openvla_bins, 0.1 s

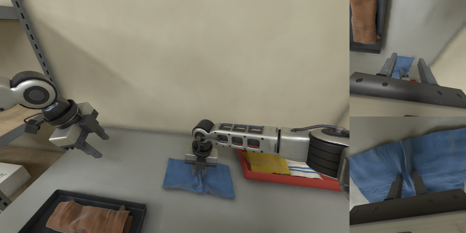R 93 224 584, 0 85 52, 99 8 -13, 25. L -217 84 436, 25 65 72, 4 -75 66, 50. Base. Head -6 32. Camera 511, 0 -85 -52

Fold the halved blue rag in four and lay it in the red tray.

128 128 128 128 128 128 43 128 128 128 128 128 128 115 128 128 128 128 128
